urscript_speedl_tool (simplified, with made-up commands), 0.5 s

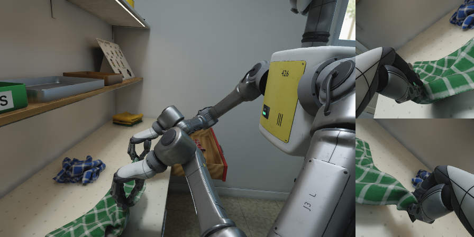R -141 395 749, -13 99 -2, -98 -13 -15, 0, tips 18 46 133, 25 57 136, 6 56 135, -11 51 131. L -124 391 495, -13 99 0, 99 13 5, 0, tips 18 -46 134, 25 -59 136, 7 -57 135, -11 -51 131. Base. Camera 1313, 2 26 97, 100 -7 0

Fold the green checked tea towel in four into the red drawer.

right: speedl(in_tool([-0.007, 0.015, -0.137, -0.15, -0.02, 0.16]), a=5)
right: rq_move(255)
right: set_thumb([0.000, 0.000, 0.000])
right: set_index([0.000, 0.000, 0.000])
right: set_middle([0.000, 0.000, 0.000])
right: set_ring([0.000, 0.000, 0.000])
left: speedl(in_tool([0.003, -0.049, -0.124, 0.15, 0.02, 0.10]), a=5)
left: rq_move(255)
left: set_thumb([0.000, 0.000, 0.000])
left: set_index([0.001, 0.002, -0.001])
left: set_middle([0.000, 0.000, 0.000])
left: set_ring([0.000, 0.000, 0.000])
set_base([0.000, 0.000, 0.000])
